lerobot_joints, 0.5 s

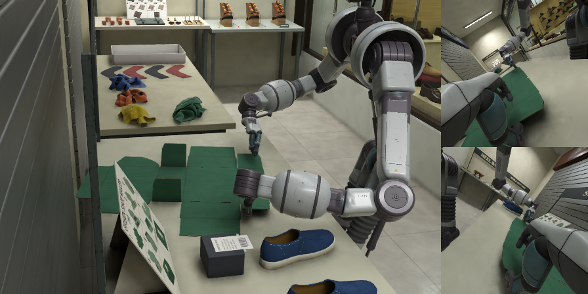R joints 8 56 -22 115 103 -58 -75, 405 -199 39, 2 35 -94, 4 93 35, 38, tips 23 17 141, 23 97 142, 9 54 93. L joints 14 40 -9 102 97 -83 -79, 478 246 40, -1 -35 -94, 4 93 -35, 37, tips 23 -18 140, 23 -96 141, 8 -54 93. Torso joints 545. Base. Camera 693 1938 945, -6 -92 -38, -100 5 3
{"right_j1.pos": 8.1, "right_j2.pos": 55.6, "right_j3.pos": -21.6, "right_j4.pos": 114.9, "right_j5.pos": 102.9, "right_j6.pos": -57.7, "right_j7.pos": -75.0, "right_grip.pos": 32, "right_thumb_x.pos": 23.4, "right_thumb_y.pos": 17.3, "right_thumb_z.pos": 141.0, "right_index_x.pos": 23.0, "right_index_y.pos": 96.6, "right_index_z.pos": 141.6, "right_middle_x.pos": 8.6, "right_middle_y.pos": 54.4, "right_middle_z.pos": 93.1, "left_j1.pos": 14.5, "left_j2.pos": 40.4, "left_j3.pos": -8.6, "left_j4.pos": 101.8, "left_j5.pos": 96.9, "left_j6.pos": -83.0, "left_j7.pos": -79.2, "left_grip.pos": 31, "left_thumb_x.pos": 22.9, "left_thumb_y.pos": -17.8, "left_thumb_z.pos": 140.4, "left_index_x.pos": 23.5, "left_index_y.pos": -96.0, "left_index_z.pos": 141.1, "left_middle_x.pos": 8.4, "left_middle_y.pos": -54.3, "left_middle_z.pos": 92.8, "t1.pos": 544.5, "forward.pos": 0.0, "left.pos": 0.0, "turn_left.pos": 0.0}

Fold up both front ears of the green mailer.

{"right_j1.pos": 8.2, "right_j2.pos": 55.2, "right_j3.pos": -21.7, "right_j4.pos": 114.8, "right_j5.pos": 103.2, "right_j6.pos": -57.7, "right_j7.pos": -75.2, "right_grip.pos": 27, "right_thumb_x.pos": 22.3, "right_thumb_y.pos": 22.9, "right_thumb_z.pos": 139.0, "right_index_x.pos": 23.3, "right_index_y.pos": 95.9, "right_index_z.pos": 141.5, "right_middle_x.pos": 8.6, "right_middle_y.pos": 54.3, "right_middle_z.pos": 93.2, "left_j1.pos": 14.4, "left_j2.pos": 40.1, "left_j3.pos": -8.8, "left_j4.pos": 101.9, "left_j5.pos": 97.0, "left_j6.pos": -82.9, "left_j7.pos": -79.2, "left_grip.pos": 27, "left_thumb_x.pos": 22.9, "left_thumb_y.pos": -22.4, "left_thumb_z.pos": 138.5, "left_index_x.pos": 23.5, "left_index_y.pos": -96.1, "left_index_z.pos": 141.2, "left_middle_x.pos": 8.4, "left_middle_y.pos": -54.2, "left_middle_z.pos": 92.6, "t1.pos": 544.3, "forward.pos": 0.0, "left.pos": 0.0, "turn_left.pos": 0.0}
